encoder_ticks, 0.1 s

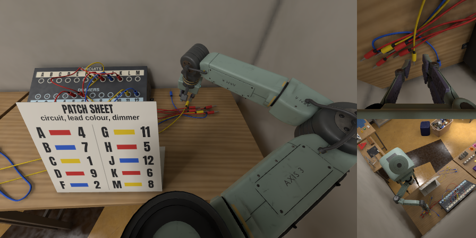R joints 68 105 -80 114 -90 75 -109, 756 -61 904, 41 3 -91, 33 93 18, 28. Torso joints 583. Base. Head -2 47. Camera 236 -3 1312, 68 -2 -73, -3 -100 0
2826,3240,1138,3345,1029,2903,802,28,583,0,0,2048,2026,2583

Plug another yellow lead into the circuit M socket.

2827,3238,1136,3347,1021,2899,807,28,583,0,0,2048,2026,2583
